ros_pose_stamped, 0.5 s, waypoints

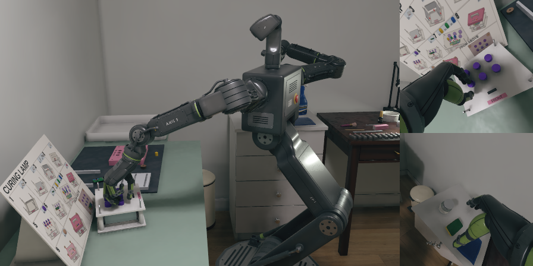R 219 -568 257, 2 -1 -100, 74 -67 2, 96, tips 15 -12 123, 21 106 124, 4 106 125, -13 107 122, -28 104 102. L 274 681 90, -10 -11 -99, -71 -68 15, 21, tips 15 -26 124, 22 -58 122, 7 -67 125, -10 -40 66, -21 -39 59. Base. Camera -469 1526 661, 45 -84 -31, -88 -47 -2
right_pose: {position: {x: 0.2188, y: -0.5682, z: 0.2566}, orientation: {x: 0.913, y: 0.408, z: 0.008, w: 0.007}}
right_gripper: {position: 0.0960}
right_thumb: {thumb_x: 0.0150, thumb_y: -0.0121, thumb_z: 0.1231}
right_index: {index_x: 0.0211, index_y: 0.1057, index_z: 0.1242}
right_middle: {middle_x: 0.0040, middle_y: 0.1063, middle_z: 0.1253}
right_ring: {ring_x: -0.0125, ring_y: 0.1067, ring_z: 0.1216}
right_little: {little_x: -0.0282, little_y: 0.1044, little_z: 0.1022}
left_pose: {position: {x: 0.2738, y: 0.6807, z: 0.0902}, orientation: {x: 0.917, y: -0.391, z: -0.024, w: 0.070}}
left_gripper: {position: 0.0209}
left_thumb: {thumb_x: 0.0152, thumb_y: -0.0265, thumb_z: 0.1242}
left_index: {index_x: 0.0224, index_y: -0.0579, index_z: 0.1219}
left_middle: {middle_x: 0.0067, middle_y: -0.0668, middle_z: 0.1252}
left_ring: {ring_x: -0.0095, ring_y: -0.0398, ring_z: 0.0657}
left_little: {little_x: -0.0209, little_y: -0.0389, little_z: 0.0594}
base: {forward: 0.0000, left: 0.0000, turn_left: 0.000}

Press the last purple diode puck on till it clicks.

right_pose: {position: {x: 0.2192, y: -0.5662, z: 0.2580}, orientation: {x: 0.913, y: 0.408, z: 0.007, w: 0.008}}
right_thumb: {thumb_x: 0.0149, thumb_y: -0.0120, thumb_z: 0.1231}
right_index: {index_x: 0.0211, index_y: 0.1056, index_z: 0.1243}
right_ring: {ring_x: -0.0126, ring_y: 0.1067, ring_z: 0.1216}
left_pose: {position: {x: 0.2669, y: 0.6745, z: 0.0665}, orientation: {x: 0.914, y: -0.395, z: -0.037, w: 0.089}}
left_gripper: {position: 0.0310}
left_thumb: {thumb_x: 0.0150, thumb_y: -0.0265, thumb_z: 0.1242}
left_index: {index_x: 0.0266, index_y: -0.0790, index_z: 0.1275}
left_middle: {middle_x: 0.0067, middle_y: -0.0666, middle_z: 0.1252}
left_ring: {ring_x: -0.0096, ring_y: -0.0407, ring_z: 0.0653}
left_little: {little_x: -0.0207, little_y: -0.0388, little_z: 0.0594}
base: {forward: -0.0001, left: -0.0001, turn_left: 0.001}
